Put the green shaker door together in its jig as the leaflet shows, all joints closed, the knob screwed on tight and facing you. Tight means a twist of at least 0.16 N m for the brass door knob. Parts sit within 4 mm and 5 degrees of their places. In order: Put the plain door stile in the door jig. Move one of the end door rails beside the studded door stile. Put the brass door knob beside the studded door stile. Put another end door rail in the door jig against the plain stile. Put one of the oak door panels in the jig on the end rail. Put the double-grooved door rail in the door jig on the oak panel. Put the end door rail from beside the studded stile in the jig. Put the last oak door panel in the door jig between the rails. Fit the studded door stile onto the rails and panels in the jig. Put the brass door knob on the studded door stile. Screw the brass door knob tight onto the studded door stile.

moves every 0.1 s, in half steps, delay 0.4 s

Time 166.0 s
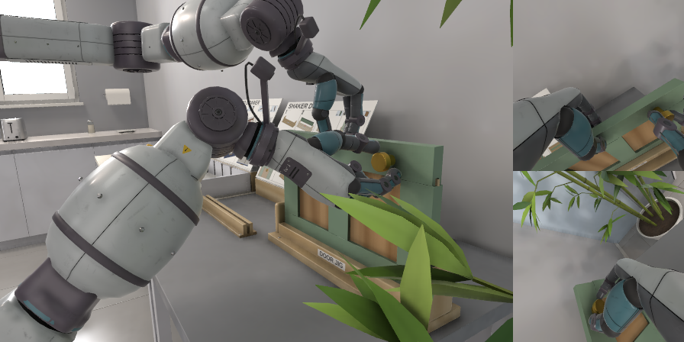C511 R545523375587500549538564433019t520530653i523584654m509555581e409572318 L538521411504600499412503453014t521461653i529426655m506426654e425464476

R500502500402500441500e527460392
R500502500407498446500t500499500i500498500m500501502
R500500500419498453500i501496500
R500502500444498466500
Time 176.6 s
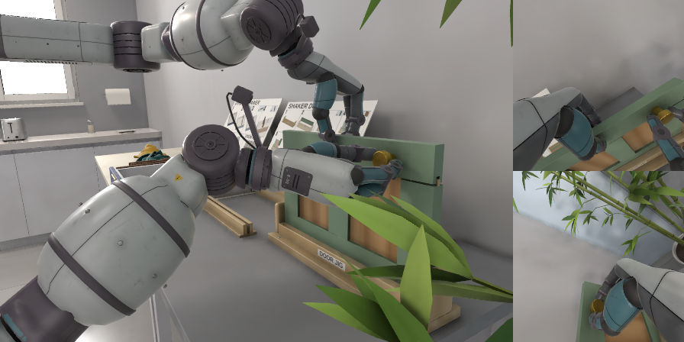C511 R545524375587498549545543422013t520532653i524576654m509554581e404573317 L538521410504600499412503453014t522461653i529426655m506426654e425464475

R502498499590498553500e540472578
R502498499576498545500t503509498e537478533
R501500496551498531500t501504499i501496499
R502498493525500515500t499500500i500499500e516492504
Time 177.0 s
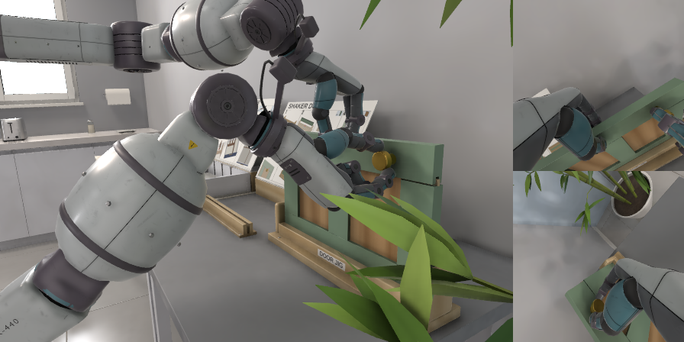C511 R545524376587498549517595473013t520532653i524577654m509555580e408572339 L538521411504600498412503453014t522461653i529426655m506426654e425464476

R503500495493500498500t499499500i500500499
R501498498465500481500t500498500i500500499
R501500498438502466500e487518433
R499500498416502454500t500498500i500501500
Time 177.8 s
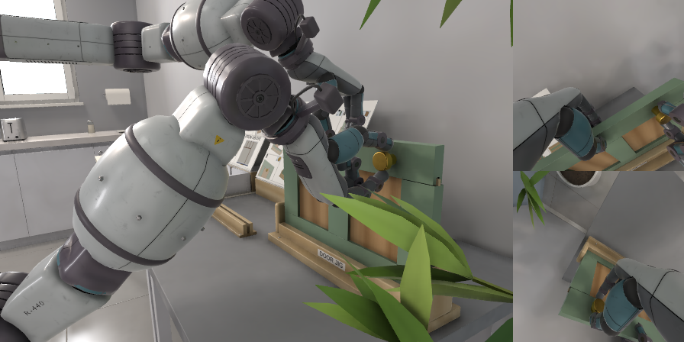C511 R545524376587499550493599515016t520531653i523580655m509556579e413569343 L539521411504600499412503453014t522461653i529426655m506426654e425464476

R498500501402500441500m500500507e464508440
R499502502400500442500t501501500m499500508e469504436
R498500501399502440500m500500503e488492416
R500498500401500439500m500500503e503482403
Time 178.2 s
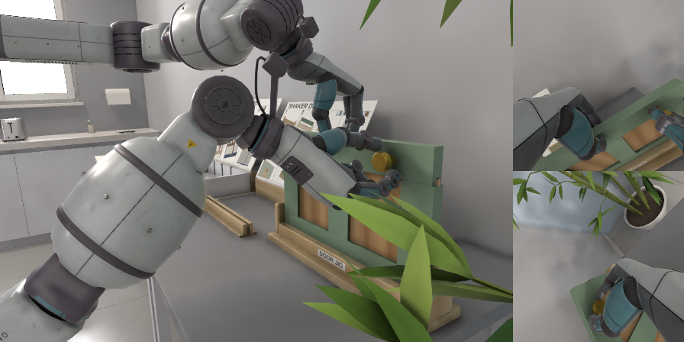C511 R545524375587500549531577444020t520529653i523583654m509556580e409572323 L538521411504600499412503453014t521461653i529426655m506426654e425464476

R500502500402500441500m500500503e513472396
R501502502402500441500t500499500i500501500m500500504
R499502502409498445500i500497500e537450393
R499504502422498454500i500496500
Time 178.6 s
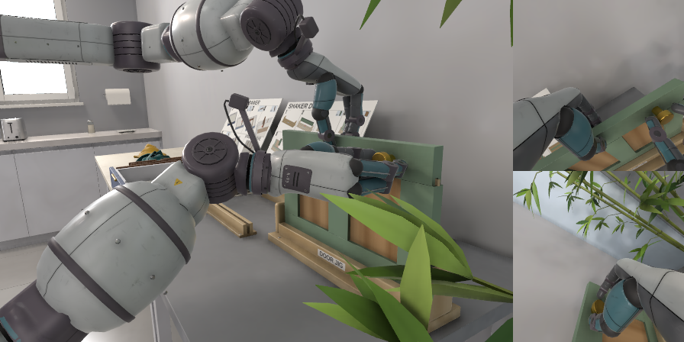C511 R545524375587500549548518414020t521529653i522586655m509555589e405571308 L538521411504600499412503453014t521461653i529426655m506426654e425464476

R499500498447498468500
Ri500496500
Ri500496500
R501500502500498500500i500496500
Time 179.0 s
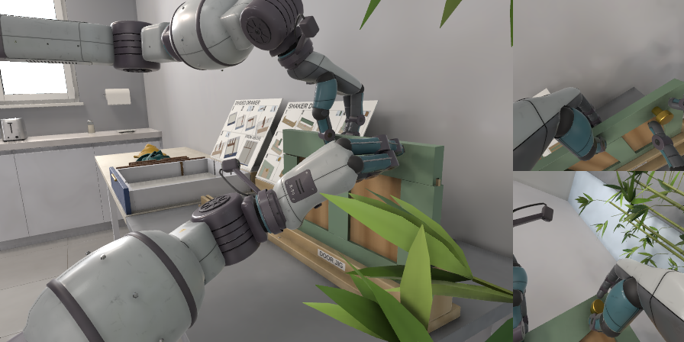C511 R545524376587500548537435433021t521529653i522586655m509555593e410565288 L538521411504600499412503453014t521461653i529426655m506426654e425464476

Ri500496500
Ri500495500
Rt500503500i500498499m500500499
Rt501507499i501495498m500500497
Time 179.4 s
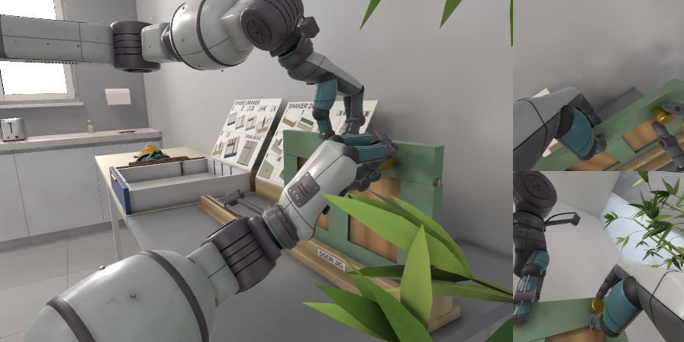C511 R545524376587499549527417451019t521529653i523581655m509555593e414559279 L539521411504600499412503453014t521461653i529426655m506426654e425464476

Rt501510498i502491497m500499496
R500500500505500503500m500500496
R500500500522500512500t500508499i501490498m500500496
R500500500547500526500m500500496
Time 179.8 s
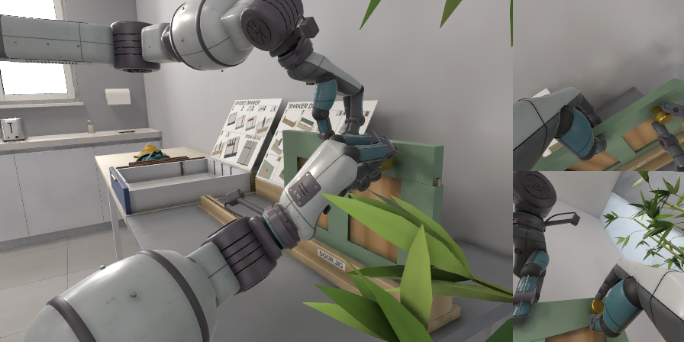C511 R545524376587499550527417451017t521529653i523578655m509555593e414559279 L538521411504600499412503453014t521461653i529426655m506426654e425464476

R500500500573500541500m500500496e459550587
R500500500590500551500m500500496
R500500500598500557500t502509498m500500496e465544615
R498502501600500558500e477534613
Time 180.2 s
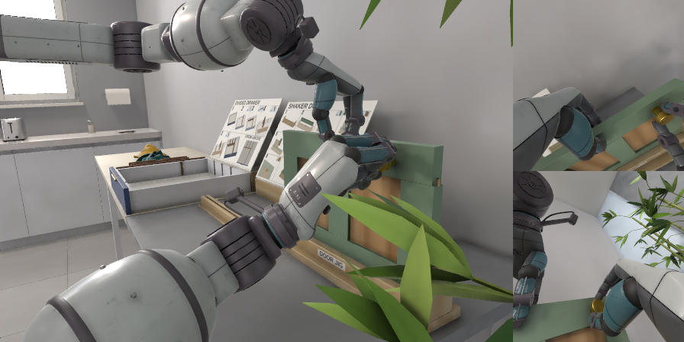C511 R545524375587499550530421446013t521532653i524577654m509555588e413560281 L538521411504600499412503453014t521461653i529426655m506426654e425464476

R498500501600500558500m500500497e490522607
R498500501598500559500e500514608
R501498502598500559500t503510498i501492497m500501498e511506609
R501500502598500559500e518498609 Li501517494m499506497
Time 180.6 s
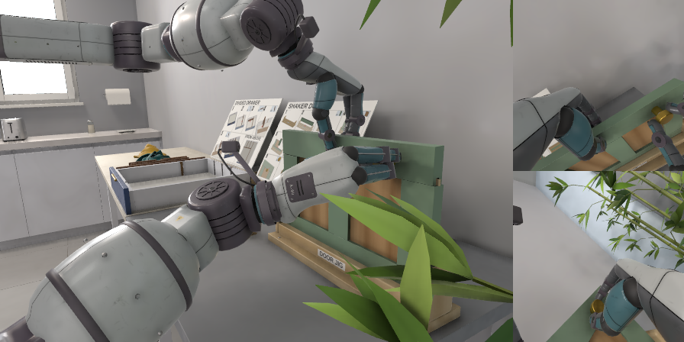C511 R545524375587498550546465419014t520531653i524576655m509555583e405570300 L538521411504600499412503453014t521461653i529426655m506426654e425464476

R501500502598500559500e524490610
R500498500598498559500
R500498500598498559500e535476611
R500498500595498555500e541474584
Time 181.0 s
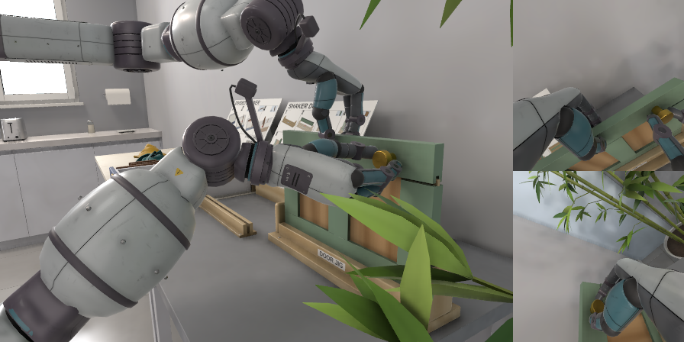C511 R545524375587498550546543422014t520531653i524576655m509555580e404573321 L538521411504600499412503453014t521461653i529426655m506426654e425464476

R500498500583498549500e543478541 Lt501478493i499516494m501505498
R501500498566498539500t502506499i501494498e538484508
R503498497538498524500t500502500i500498500
R503496495510500507500t500499500i500499500e513496486
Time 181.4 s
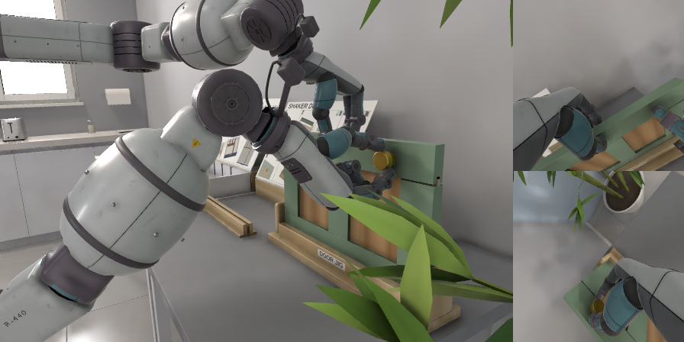C511 R545524375587498549512598482014t520532653i524577654m509556579e408571344 L538521411504600499412503453014t522461653i530426655m505426654e425464475

R501498498478500488500i500500499
R499500498450500473500t500498500i500500499
R499500498426500459500t500498500e483518420
R501498498410502449500t500497500i500502500
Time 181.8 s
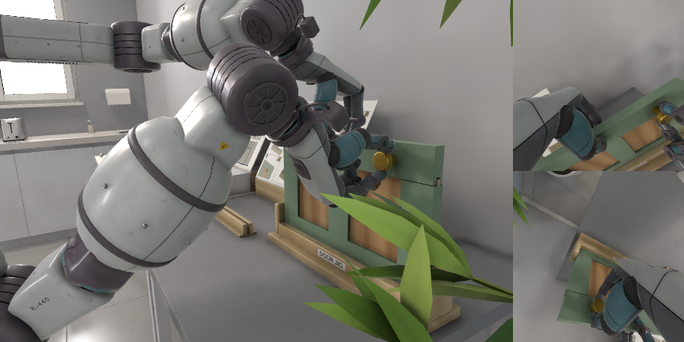C511 R545524376587498549487595527014t521532653i523578654m509556579e414568349 L538521411504600499412503453014t522461653i530426655m505426654e425464476

R499500498402502443500t500498500e479514392
R498500499400502442500t500499500
R498500499400502442500t500501500m500500501
R500498500402500441500i499503500m500499506e466508439
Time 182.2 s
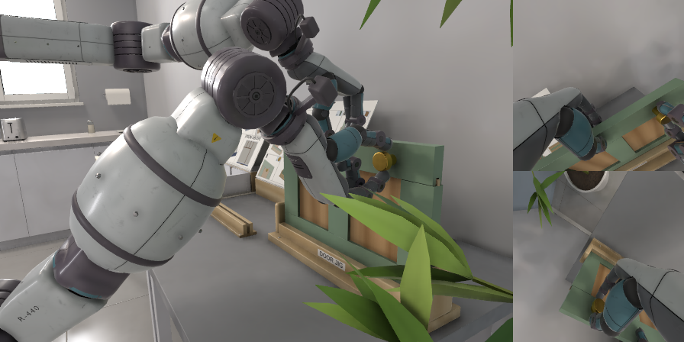C511 R545524376587499549501600500017t520531653i523580654m509556579e413570340 L538521411504600499412503453014t522461653i530426655m505426654e425464475

R501500502402500441500t501501500m500500507e469504436
R499500502402502441500i500503500m500500507e483496420
R498500501401502439500
R498500499402500441500m499500503e508476400
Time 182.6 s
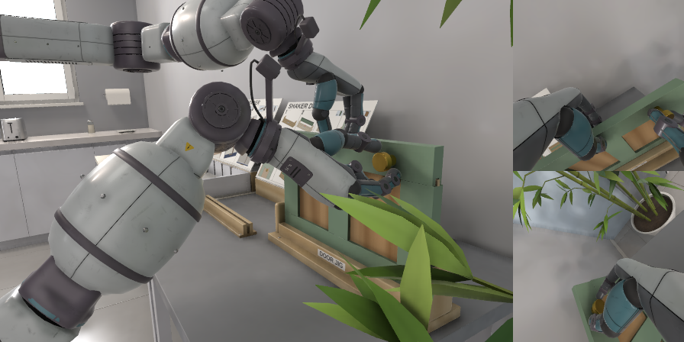C511 R545524375587500549535570438019t520529653i523582654m509556579e409571320 L538521411504600499412503453014t522461653i530426655m505426654e425464476

R498502501402498441500m499500503e522462391
R500500500404498443500t500501501m500499505
R501504502414498450500t500504501i500497501e540446401
R500502500434498461500
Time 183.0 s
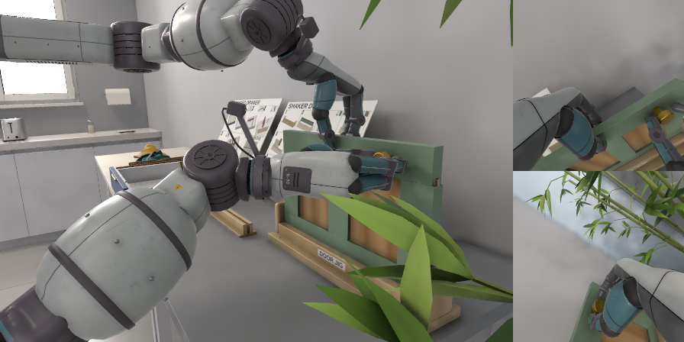C511 R545523376587500549549508413020t521530653i523585654m509555587e406571304 L538521411504600499412503453014t522461653i530426655m505426654e425464476

R502500499462498476500t500506500i500496500
Rt500501500i500494500
Ri500494500
Rt500503499i500499499
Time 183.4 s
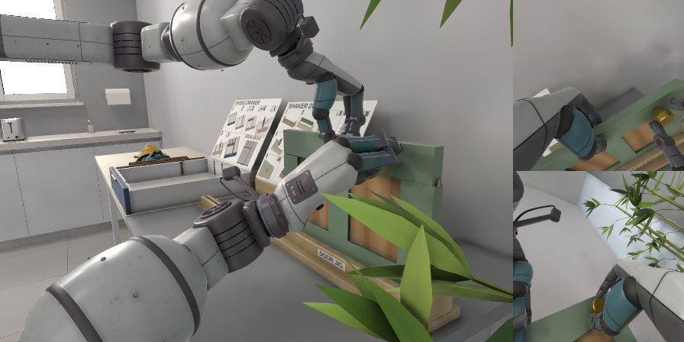C511 R545524376587500549537435434019t521530653i523586654m509554592e412562284 L538521411504600499412503453014t522461653i530426655m505426654e425464476

Rt500508498i500497498m500500499
Rt501512497i501493498m500500496
Rt501513497i502490498
R499498498500502500500t501518496i502485496m500500496
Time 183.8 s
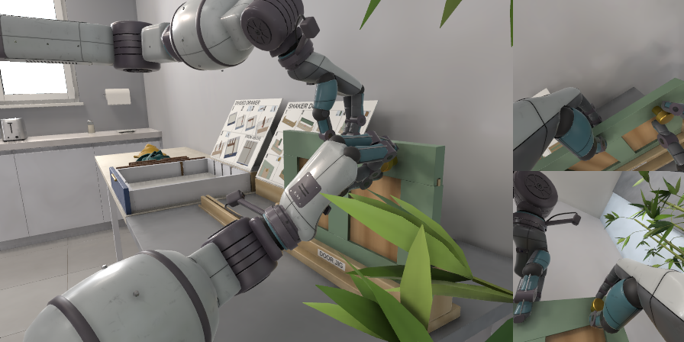C511 R545524376587499549527417451014t521533654i523581655m509554593e415558278 L539521411504600499412503453014t522461653i530426655m505426654e425464475

R497498497500504500500t501520495i502483495m500500496
R497498497507504504500i502483494m500500496
R499498496517502509500t501520494m500500496
R499498498522500512500i503483495m500500496
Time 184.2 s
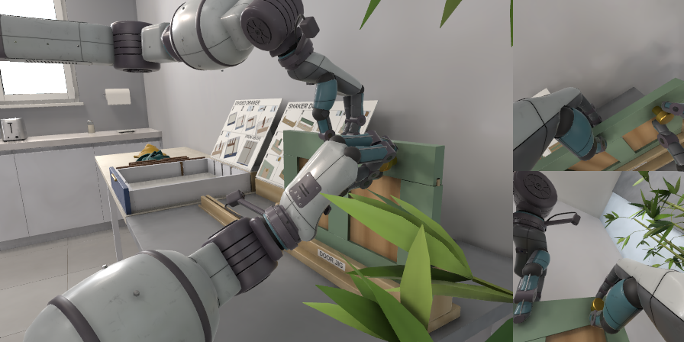C511 R545524376587499550527417451012t522535653i523580655m509554590e415558278 L538521411504600499412503453014t522461653i530426655m505426654e425464475

R500500500493500496500m500500496 L500498500
hold
Rm500501497
hold
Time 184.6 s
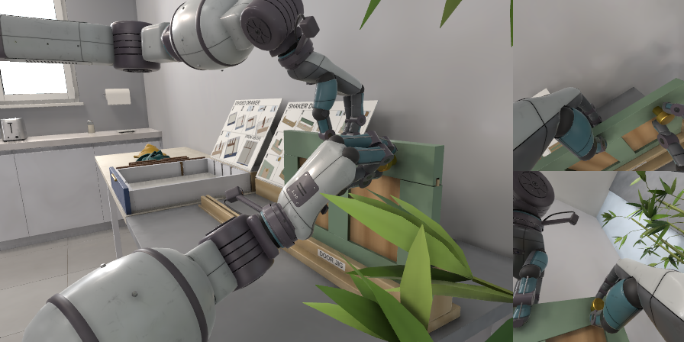C511 R544524375588499548528419448011t521535653i523579654m509554585e414560280 L538521410504600499412503453014t522461653i530426655m506426654e425464475

hold
R493498504500506500500t502523493i503479493
R487500506500510500500t503526492i504476492
R488500503500510500500
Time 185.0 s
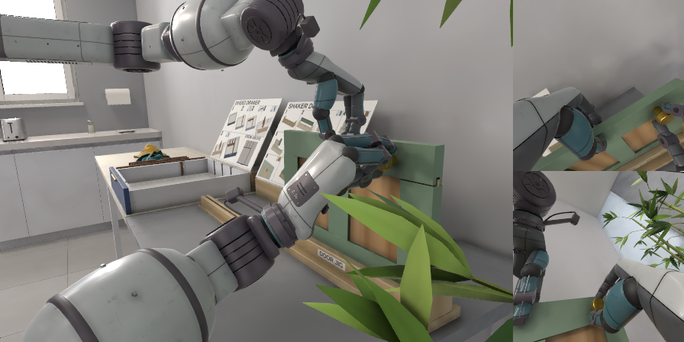C511 R545524376588499548527418449011t521536653i524579655m509554581e414559280 L539521410504600499412503453014t522461653i530426655m506425654e425464475

R494500502500504500500
Ri503475491
hold
hold
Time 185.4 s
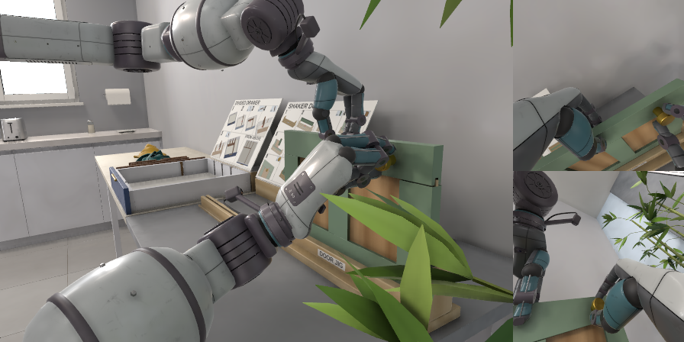C511 R544524376589499545526418448011t521536653i524580655m509555579e413561282 L538521410504600499412503453014t522461653i530427655m506425654e425464475

R496498501514500506500
R496498501529500512500
R496498501536500517500
R496498501534500517500
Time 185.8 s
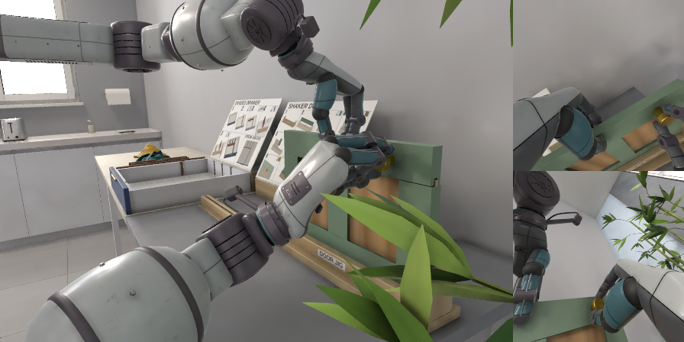C511 R544524376590499543525418448010t521537653i523580655m509555579e412562283 L538521410504600499412503453014t522461653i530427655m506426654e425464475

R496500501522500512500
hold
hold
R496498501502500499500
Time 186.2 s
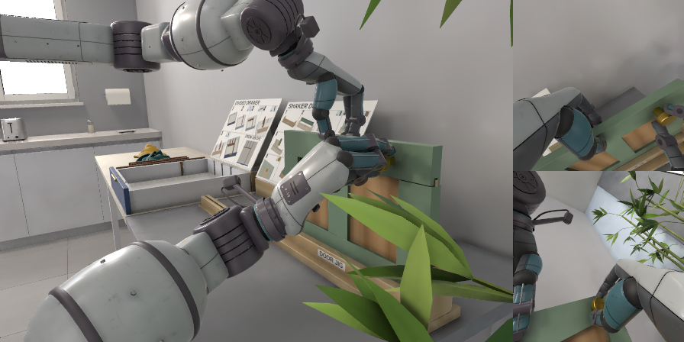C511 R544524376590499543529427438010t520537653i523580655m509555579e410565289 L538521410504600499412503453014t522461653i530427655m506425654e425464475

hold
hold
R500500500498494501500t506525492m500501499
R504500499498490501500e509488474
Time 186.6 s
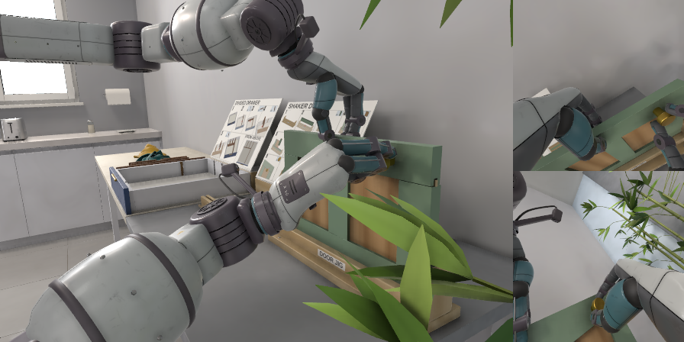C511 R543524376590500543534437430010t520537653i523580655m509555579e408567292 L538521410504600499412503453014t522461653i530427655m506426654e425464475

hold
hold
hold
hold
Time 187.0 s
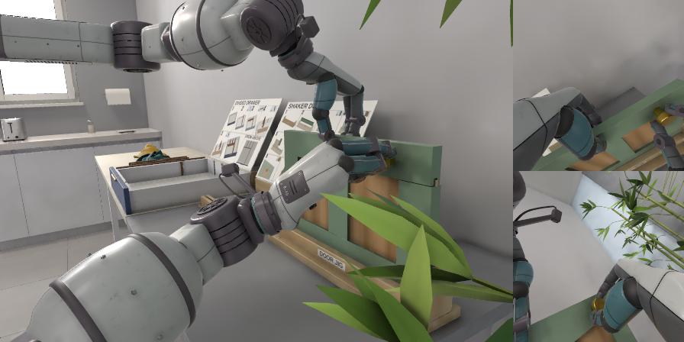C511 R544524376590499544534438429010t520537653i523580655m509555579e408567292 L538521410504600499412503453014t522461653i530427655m506425654e425464475

hold
R500500500502500501500
R500500500505498503500
R501498502510498505500
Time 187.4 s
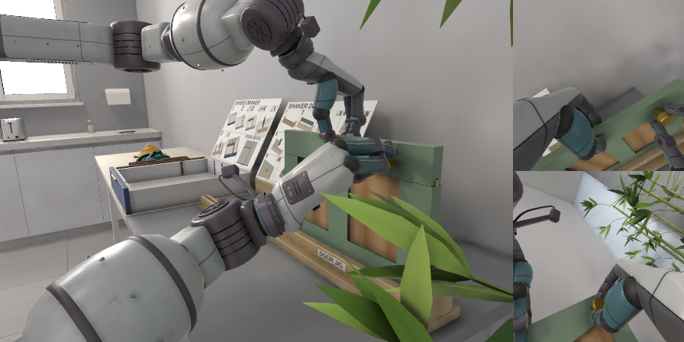C511 R544524376588500547536437431011t522536653i523580655m509556578e409565289 L539521410504600499412503453014t522461653i530427655m506425654e425464475

R499498502512500507500
R498498501515500510500
R498500501520500511500
R500500500525500514500e492512529
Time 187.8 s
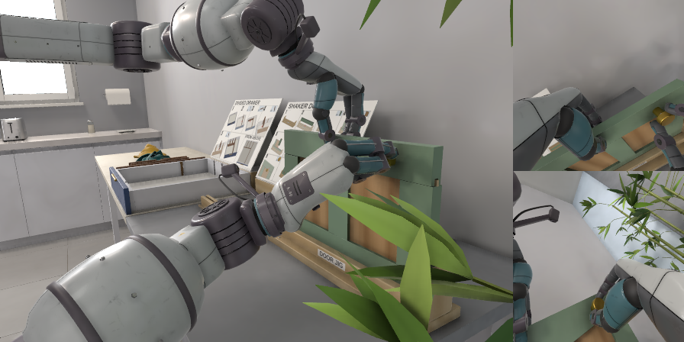C511 R544524376588500547537439430011t522536653i523580655m509556578e409566290 L539521410504600499412503453014t522461653i530427655m506425654e425464475

R500500500530500516500
R501498502535500519500
R501498502537500520500e490514545
R498498501540500522500
